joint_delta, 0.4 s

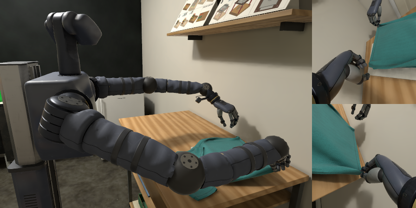R joints 68 30 -62 51 97 -40 -58, 773 -196 870, 40 8 -91, 52 80 30, 0, tips 14 44 124, 21 54 127, 3 47 125, -12 47 121, -27 49 109. L joints 88 21 -93 40 123 -46 -58, 771 132 921, 25 -6 -97, -48 86 -18, 23, tips 15 -28 124, 21 -66 126, 4 -66 126, -13 -66 122, -28 -68 109. Torso joints 628. Base. Camera 204 -758 1300, 19 95 -26, 98 -20 -1

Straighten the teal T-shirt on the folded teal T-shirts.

R501500500500500500500500t506538478i498474488m503489494r500500500l500501500 L519460428514421569628499t500500500m500500500r500499500l500500500 B500500500
